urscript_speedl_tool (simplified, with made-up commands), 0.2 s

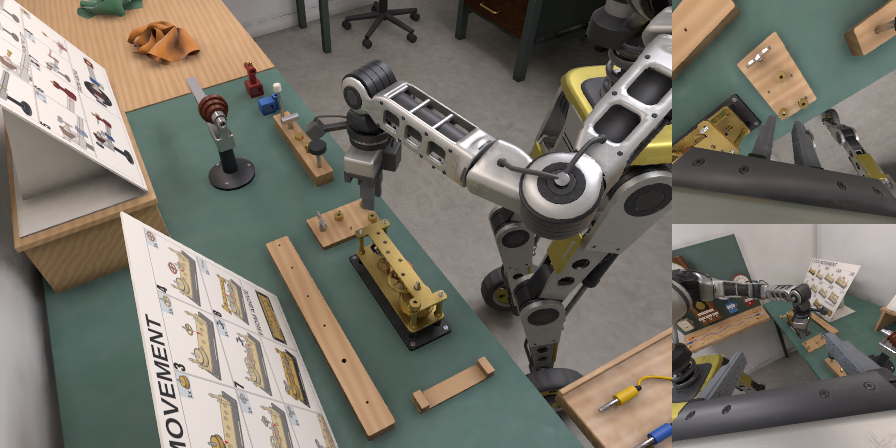R 61 341 943, 9 35 -93, -99 -1 -10, 110. L 23 617 633, 0 100 0, 38 0 92, 24. Base. Camera 1536, -4 73 68, 100 6 0

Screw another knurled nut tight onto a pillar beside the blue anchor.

right: speedl(in_tool([0.000, 0.000, 0.000, 0.00, 0.00, 0.00]), a=5)
right: rq_move(0)
left: speedl(in_tool([0.000, 0.001, 0.061, 0.00, 0.00, 0.00]), a=5)
left: rq_move(200)
set_base([0.000, 0.000, 0.00])
